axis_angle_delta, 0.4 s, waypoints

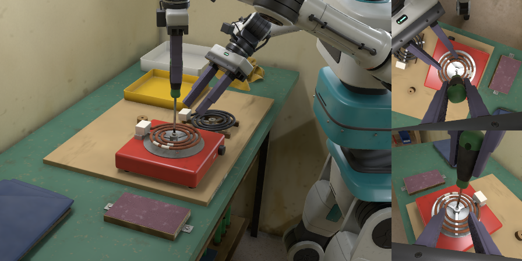R 467 13 166, 60 38 -70, 53 -85 0, 50. L 517 42 260, -2 1 -100, -8 100 1, 33. Base. Camera 510 1202 714, -4 -89 -46, -100 2 4

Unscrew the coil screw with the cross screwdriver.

right position: 0.1 0.0 0.0
left position: 0.0 0.0 -0.1; rotation: 0.00 0.01 1.00 51.2; gripper: 0.0
